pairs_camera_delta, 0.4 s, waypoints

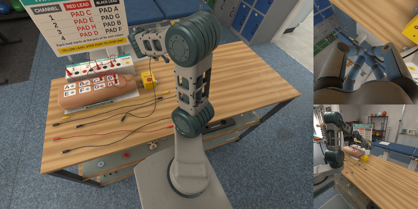R 7 -306 805, 19 -24 95, -98 -4 19, 20, tips 0 -19 156, 18 0 156, 0 19 156, -16 0 155. Base. Head -18 56. Camera 1526, 0 -56 -83

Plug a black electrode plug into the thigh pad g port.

position x=-73 y=+25 z=-41 rotation rx=+1.8 ry=-9.2 rz=+24.9 grip=-2 thumb thumb_x=+0 thumb_y=+0 thumb_z=+0 index index_x=-2 index_y=+0 index_z=-1 middle middle_x=+0 middle_y=-1 middle_z=+0 ring ring_x=+0 ring_y=+0 ring_z=+0 | base forward=+0 left=+0 turn_left=+0.0 | head pan=+0.1 tilt=+0.0
